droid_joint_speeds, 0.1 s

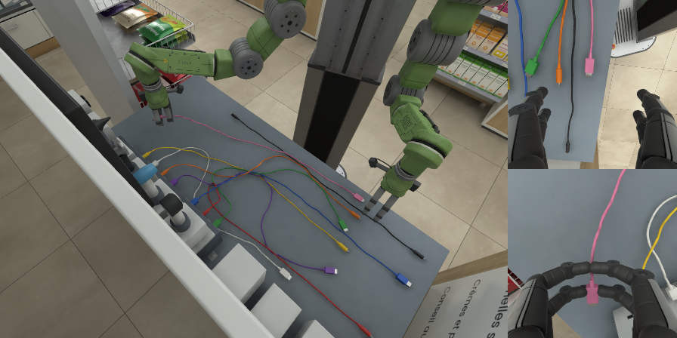R joints 53 4 26 77 129 136 38, 339 -540 69, -1 0 -100, 79 62 -1, 0, tips 18 -8 130, 18 4 129, -18 14 129, -18 -14 130. L joints 9 -5 -9 128 116 153 92, 351 237 69, 0 0 -100, -96 26 0, 126, tips 18 74 147, 18 -74 147, -18 -74 147, -18 74 147. Torso joints 839. Base. Camera 835 13 821, -48 -20 -85, -39 92 1

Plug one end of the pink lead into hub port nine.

[-0.20, 0.60, -0.31, -0.57, 0.30, -0.46, -0.16, 1.00, -0.007, 0.009, 0.005, 0.000, 0.000, 0.000, 0.000, 0.000, 0.000, 0.000, 0.000, 0.000, 0.00, 0.00, 0.00, 0.00, 0.00, 0.00, 0.00, 0.00, 0.000, 0.000, 0.000, 0.000, 0.000, 0.000, 0.000, 0.000, 0.000, 0.000, 0.000, 0.000, 0.000, 0.000, 0.000, 0.00]
